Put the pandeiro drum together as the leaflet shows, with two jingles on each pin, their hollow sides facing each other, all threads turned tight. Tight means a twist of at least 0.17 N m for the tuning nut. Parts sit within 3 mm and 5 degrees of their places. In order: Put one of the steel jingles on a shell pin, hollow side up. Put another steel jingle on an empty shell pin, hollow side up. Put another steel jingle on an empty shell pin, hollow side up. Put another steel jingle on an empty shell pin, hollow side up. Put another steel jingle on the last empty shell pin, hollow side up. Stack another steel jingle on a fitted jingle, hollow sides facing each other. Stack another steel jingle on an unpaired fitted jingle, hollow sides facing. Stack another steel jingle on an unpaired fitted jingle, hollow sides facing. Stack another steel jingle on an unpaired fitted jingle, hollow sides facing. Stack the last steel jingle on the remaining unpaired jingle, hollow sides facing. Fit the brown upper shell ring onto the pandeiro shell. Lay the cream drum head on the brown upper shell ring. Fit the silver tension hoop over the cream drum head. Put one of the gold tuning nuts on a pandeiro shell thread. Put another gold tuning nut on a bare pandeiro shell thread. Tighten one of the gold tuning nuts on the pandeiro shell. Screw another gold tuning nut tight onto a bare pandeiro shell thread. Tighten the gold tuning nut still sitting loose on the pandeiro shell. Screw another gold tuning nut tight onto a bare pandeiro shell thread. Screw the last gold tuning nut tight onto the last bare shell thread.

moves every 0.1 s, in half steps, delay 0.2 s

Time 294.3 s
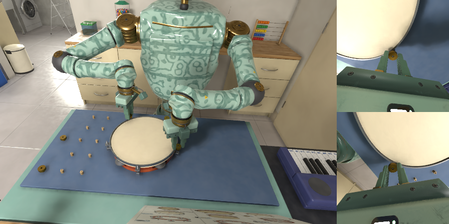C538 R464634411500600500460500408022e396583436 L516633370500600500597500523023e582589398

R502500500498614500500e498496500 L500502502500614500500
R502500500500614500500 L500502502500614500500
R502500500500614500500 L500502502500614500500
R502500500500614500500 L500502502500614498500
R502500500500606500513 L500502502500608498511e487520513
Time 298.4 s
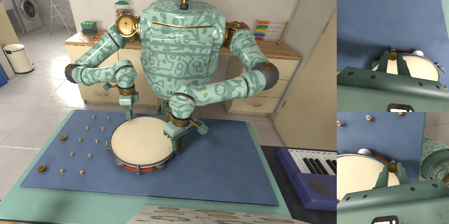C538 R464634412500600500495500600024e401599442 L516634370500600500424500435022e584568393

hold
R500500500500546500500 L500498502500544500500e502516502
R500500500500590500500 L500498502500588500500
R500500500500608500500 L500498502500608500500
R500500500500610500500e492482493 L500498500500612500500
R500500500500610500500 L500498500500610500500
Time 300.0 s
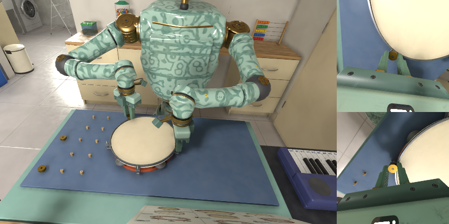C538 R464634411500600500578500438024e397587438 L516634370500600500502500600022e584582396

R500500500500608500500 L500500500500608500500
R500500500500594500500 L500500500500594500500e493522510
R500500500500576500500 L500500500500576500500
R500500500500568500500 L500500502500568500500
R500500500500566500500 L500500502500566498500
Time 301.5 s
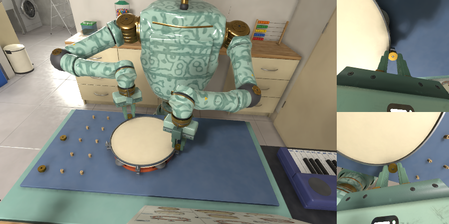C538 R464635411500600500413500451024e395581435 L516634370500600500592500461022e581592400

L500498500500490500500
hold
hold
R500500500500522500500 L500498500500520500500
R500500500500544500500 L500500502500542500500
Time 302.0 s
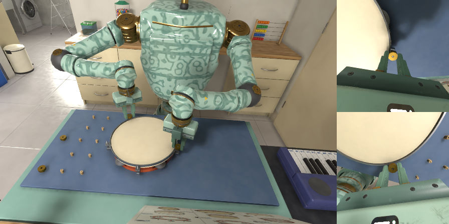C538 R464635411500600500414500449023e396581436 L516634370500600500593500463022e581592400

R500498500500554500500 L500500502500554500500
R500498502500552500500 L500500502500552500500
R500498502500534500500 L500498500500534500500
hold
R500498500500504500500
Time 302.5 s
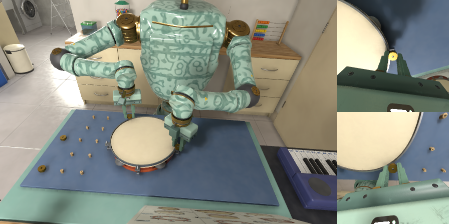C538 R464635411500600500401500483022e395580435 L516634370499600500575500434022e580593401

hold
hold
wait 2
R500498500498520500500 L502498502500516500500
R500498500498538500500 L502500502500530500500
R500498500500548500500 L502500502500538498500e494512504
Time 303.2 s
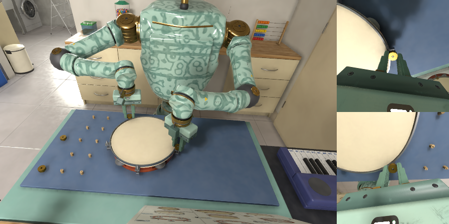C538 R464635411500600500401500487022e395580435 L516634369499600500573500431022e580593401

R500498500500546500500 L500500502500536498500
R500498500500530500500 L500498502500524500500
hold
hold
R500498500500512500500
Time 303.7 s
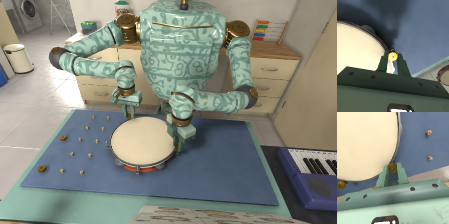C538 R464635411500600500402500519022e395579435 L516634369499600500554500416023e579595402

R500498500500520500500
R500498500500516500500
hold
hold
R500498500498508500500
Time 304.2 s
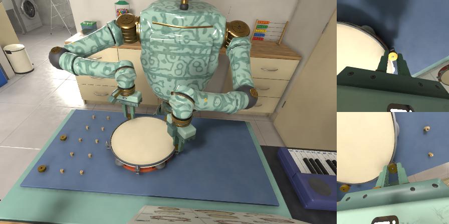C538 R464635411500600500404500527022e395579435 L516634369499600500554500416023e579595402

R500498500498512500500
hold
hold
R500498500500504500513 L500500502500502500512
hold
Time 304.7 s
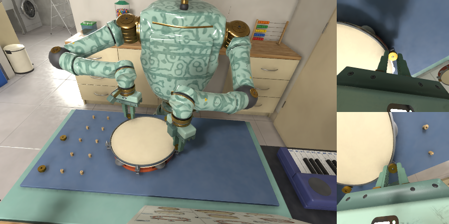C538 R464635411500600500405500531022e395579435 L516634369499600500553500415023e579595402

hold
hold
L502494500
R500488502 L500472500
R500476502 L500454504500492500500
R496464500500496500500 L497458516500458500500
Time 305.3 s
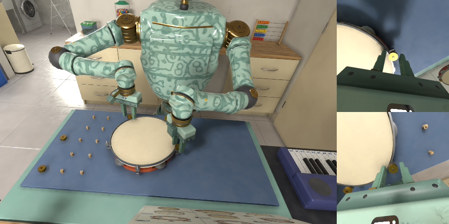C538 R464634411500600500405500533035e395578435 L516634370499600500553500415035e579595402

R490458497500492500500 L494476528500420500500
R467468489500480500500 L491490535500400500500
R445484480500468500500 L489496537500394500500e509472491
R432496477500460502500 L489498539500392500500e507474490
R430500474500458502500 L489498539500392502500e505472490
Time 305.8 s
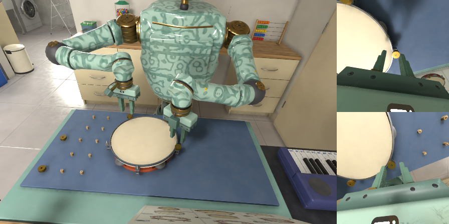C538 R461626410500600500403500526035e393573436 L515626374500600499585500448035e582586397

R432500475500460500500 L491500537502392502500e505470490
R432498475500460500500 L491498537502392502500e501468492
R430498476500458502500 L489498537502392500500e499468492
R430498474500458502500 L489498537500392500500
R430500474500458500500 L489500539500392500500
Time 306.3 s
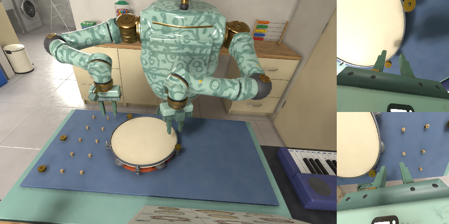C538 R443626403500600500401500490035e386570449 L512626384500600500591500542035e584579395

R432500475500458500503 L491498539500392502503
R432498475498458502500 L491498539500392502500
R432498475498458502500 L489498537502392502503e488470495
R430498474500458502500 L489498537502392502500e484470495
R430498474500458500500 L489498539502392500500e484466495
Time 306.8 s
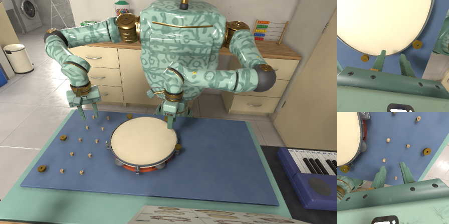C538 R425626397500600500411500454038e383568456 L510626394500600499517501599038e582569393

R432498475498460500500 L491498537500392500500e482464497
R434498477498460502503 L491498537500392500500
R441498479500464502500 L491498537500394502500
R451500482500470502500 L491500535502400502503
R463500485500478500500 L492500529502420502500
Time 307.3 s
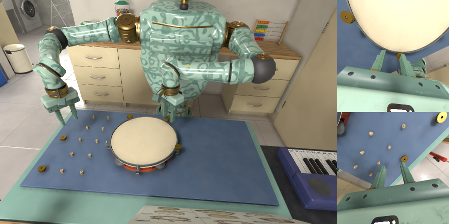C538 R407626390500600500434500425038e382567458 L507626403501600499428501569039e578560392

R475498490498484500500 L494498522500444500500
R486498497 L497498512500470500500
L500498504500488500500
R500498500500500502500
R502498500
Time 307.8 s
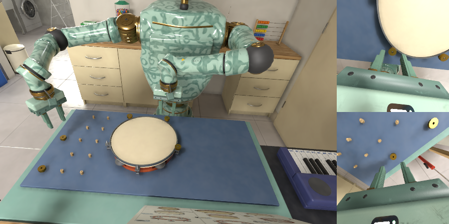C538 R398626387500600500449500414041e383567458 L505626410500600500401500514042e573553392

hold
hold
hold
R502522498 L502508502
R504548494 L504518504
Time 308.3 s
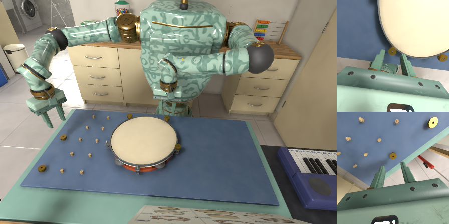C538 R398626387500600500449500414041e383567458 L505626410500600500401500513042e573552392

R504568496 L504526504
R502572498 L502528502e504528498
R502566500 L500524502
R502550500 L500516500
R500526500 L500508500
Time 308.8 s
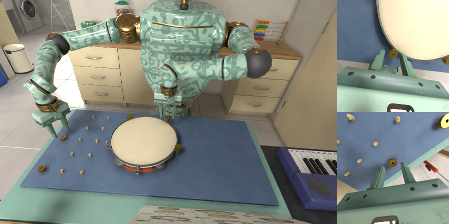C538 R398640386500600500449500414041e384572456 L506632410500600500401500513042e573556392

hold
hold
R502498502500500500460 L502500502500500500460
L500500502500500500460
R500500500 L500500500500500500460
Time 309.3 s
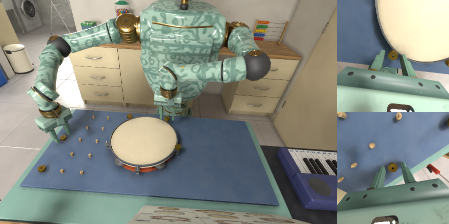C538 R398645386500600500449500414041e385574455 L506633410500600500401500513042e573559392

R500500500 L500498500
hold
hold
hold
hold
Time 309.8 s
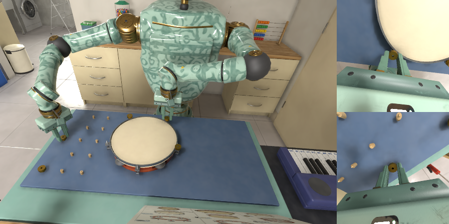C538 R399645386500600500449500414022e385574455 L506633410500600500401500513022e573559392

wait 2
R500474500
R500448500
R502418500500496500500
R508406499500486500500
R529428494500454500500
R549464490502418500500
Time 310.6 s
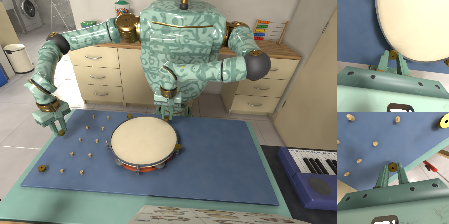C538 R399636386500600500450499413022e384571456 L506633410500600500401500513022e573559392

R563488485502398500500
R565496485500396500500
R565500485500394500500
R563500485500396500500
R563500485500396498500
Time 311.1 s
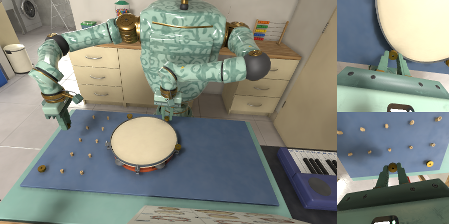C538 R411626383500600500516500401022e385572451 L506633410500600500401500513022e573559392

R561500485500398498500
R563498485500396500500
R563498485498394500500
R563498485498396500500
R563500487500396500500
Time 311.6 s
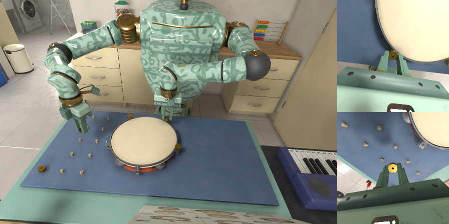C538 R427626379500600500589500455022e391578441 L506633410500600500401500513022e573559392

R563498487500398500500
R559498487500404500500
R547500490500422500500
R533500493500446500500
R516500497498472500500
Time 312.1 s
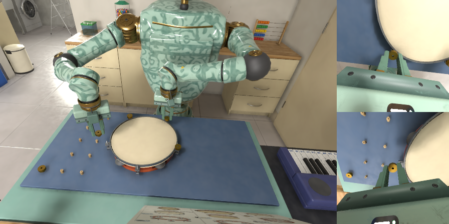C538 R443626375500600500590500544022e400584432 L506633410500600500401500513022e573559392

hold
hold
hold
R500498500502500500500
R504502498
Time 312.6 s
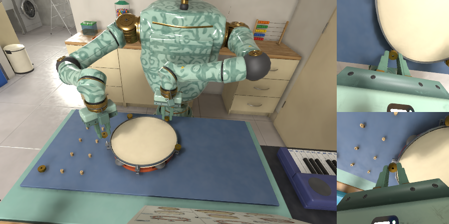C538 R447626374500600499576501565022e402586429 L506633410500600500401500513022e573559392

R506504496
R506506494
R506506494
R504508496
R502510500
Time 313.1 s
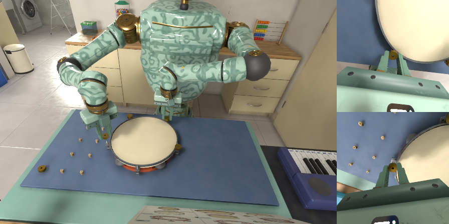C538 R449627373500600500576500565022e404586428 L506633410500600500401500513022e573559392

R500510500
R502510502
R502510502
R500510500
R500510500
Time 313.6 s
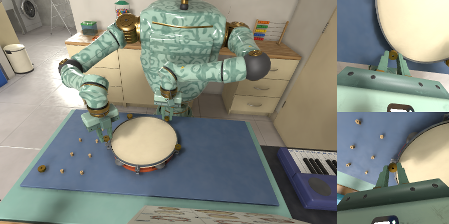C538 R449630373500600500576500565022e405588428 L506633410500600500401500513022e573559392

R500510500
R500510502
R500510500
hold
hold
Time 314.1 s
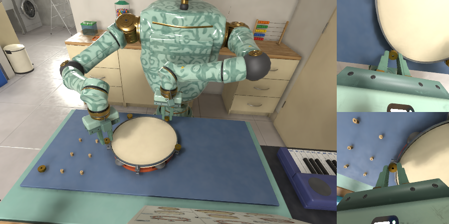C538 R449633372500600500576500565022e405590429 L506633410500600500401500513022e573559392

R500500500500542500500 L500498500500536500500
R500500500498586500500 L500498500500574500500
R500500500498606500500 L500498500500590500500
R500500502500608500500 L500498500500590500500e508528503
R500500502500610500500 L500498500500592500500
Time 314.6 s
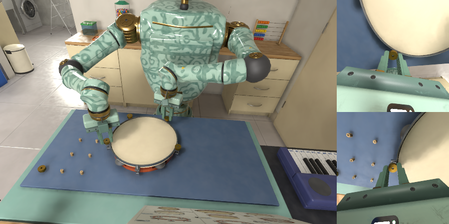C538 R449633372500600500595500532022e404589429 L506633410500600500411500545022e574560392

R502500502500610500500 L500498500500592500500
R502500500500610498500 L498500502500592500500
R502500500500608498500 L498498502500590498500e502528502
R502500502500608498500 L498498502500590498500
R502500502500608500500 L500498500500592500500
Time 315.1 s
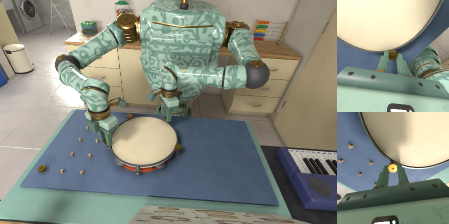C538 R449633372500600500579500439022e403584428 L506633410500600500472500596022e576567393

R502500502500608500500 L500500502500592500500
R502500502500610498500 L500498502500592500500
R502500502500608498500 L500498502500592500500e504528506
R502500502500608500500 L500498502500590500500
R502500500500608500500 L502500502500592500500
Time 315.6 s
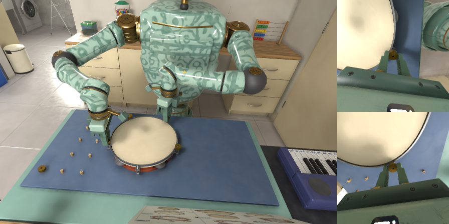C538 R449633372500600500493500400022e401580427 L506633410500600500551500586022e576573393

R502500500500608498500 L502500502500592500500
R500500500500608498500 L502500502500592500500e501528508
R500500500500608500500 L502500504500590500500
R500500500500610500500 L502500504500590498500
R500500500500608500500 L502500504502590498500e499526508
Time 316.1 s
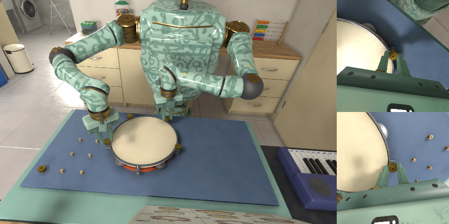C538 R449634372500600500414500449022e400576427 L505633410500600500598500521022e577580395

R500500500500608500500 L504500504502592498500
R500500500500608500500 L504500504502592498500
R500500500500610500500 L504500504500592498500e499526512
R500500500500610500500 L504500504500592498500
R500498500500608500500 L504500502500592498500
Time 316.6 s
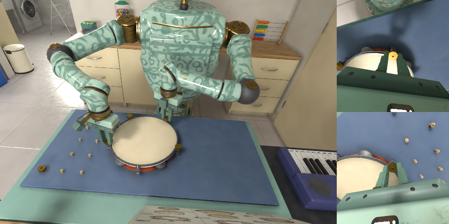C538 R449634372500600500410500543022e400572426 L505633410500600500582500443022e577586397

R500500500500602500513e498496500 L504500502502586498513
R500500500500564500500 L504500502500554498500
R500498500500526500500
L500498502
L500498502500500500500
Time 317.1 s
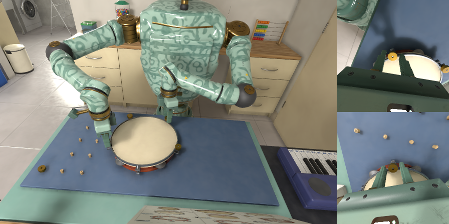C538 R449634372500600500466500594035e400570425 L506634410500600500530500405035e576592400

hold
hold
R500500502500452500500 L502500500500460500500e502494498
R500500502498406500500 L500500502500422500500
R500498500498386500500 L500500502500404500500
R500498500500386500500 L500498500500404500500e503474488
